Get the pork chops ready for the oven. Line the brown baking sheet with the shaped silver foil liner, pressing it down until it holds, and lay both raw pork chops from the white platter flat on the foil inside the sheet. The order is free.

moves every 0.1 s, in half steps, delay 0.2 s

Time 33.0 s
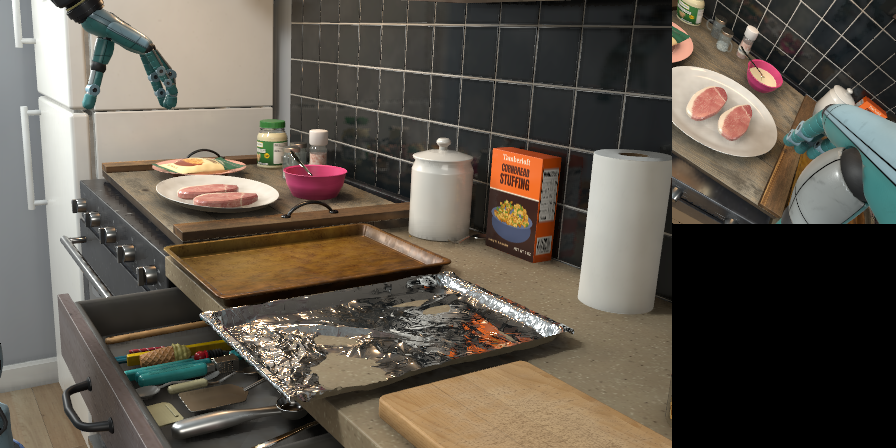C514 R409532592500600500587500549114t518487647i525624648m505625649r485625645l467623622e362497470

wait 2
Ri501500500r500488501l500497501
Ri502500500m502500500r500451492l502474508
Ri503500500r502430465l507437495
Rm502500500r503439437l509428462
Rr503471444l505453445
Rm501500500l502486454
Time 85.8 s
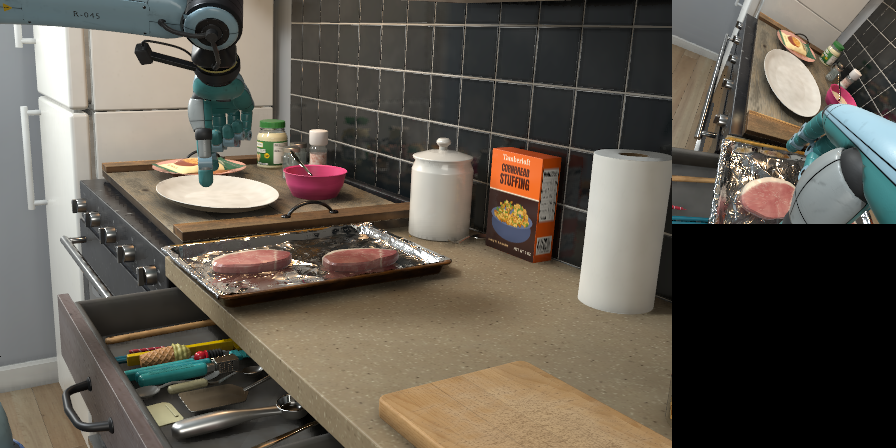C514 R454552537500600500493500600074t518493648i518619649m508552589r488548579l474546571e354497490

hold
hold
hold
hold
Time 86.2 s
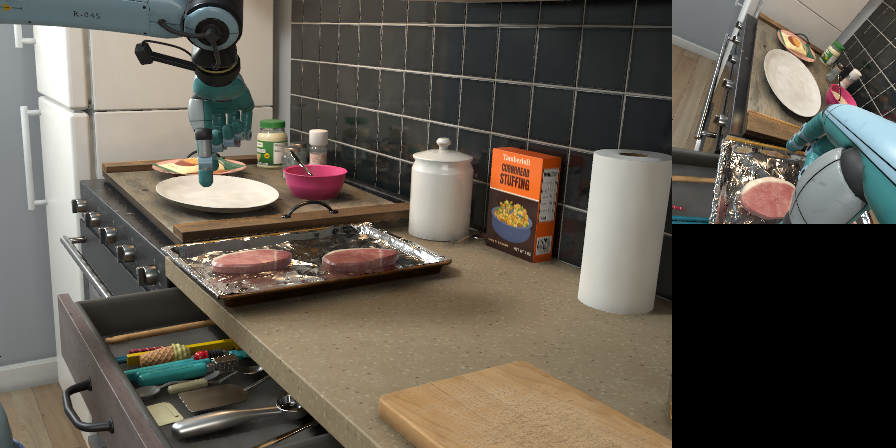C514 R454552537500600500493500600074t518493648i518619649m508552589r488548579l474546571e354497490

hold
hold
hold
hold
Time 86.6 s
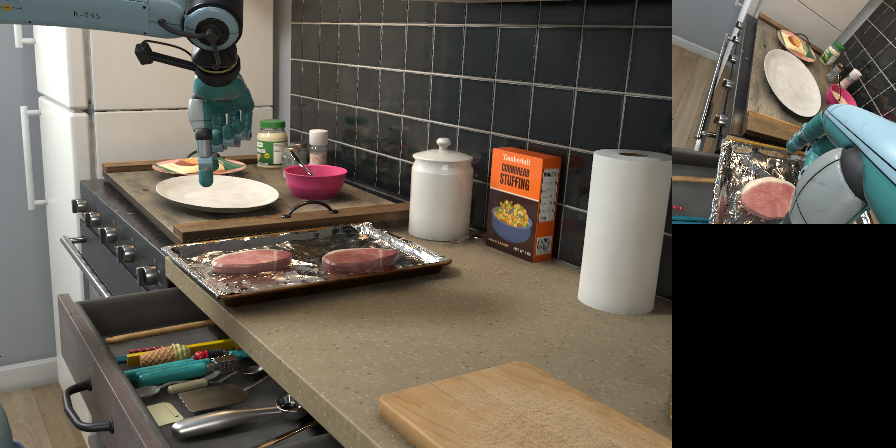C514 R454552537500600500493500600074t518493648i518619649m508552589r488548579l474546571e354497490

done
